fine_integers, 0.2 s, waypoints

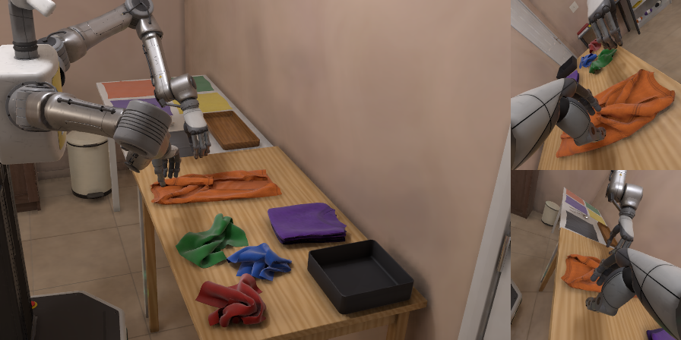R 418 -101 912, 4 10 -99, 40 91 11, 33, tips 15 26 134, 25 76 135, 7 75 135, -11 76 131. L 547 116 893, 8 -3 -100, -21 98 -5, 33, tips 15 -26 134, 25 -75 135, 7 -76 135, -11 -76 132. Base. Camera 280 -1733 1747, 23 87 -44, 97 -23 4
41843,-10060,91158,6458,30477,1623,3322,1455,2614,13412,2465,7562,13532,672,7550,13541,-1142,7616,13123,54658,11586,89279,-3202,30500,-595,3305,1456,-2623,13411,2470,-7509,13526,674,-7587,13499,-1118,-7560,13180,0,0,0

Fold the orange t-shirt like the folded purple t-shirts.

41826,-10108,91155,6462,30552,1617,3324,1488,2623,13419,2461,7507,13529,668,7475,13535,-1138,7525,13117,57631,5949,88205,-2418,29601,-135,3216,1472,-2623,13415,2467,-7443,13523,671,-7547,13494,-1116,-7521,13175,-89,85,-3
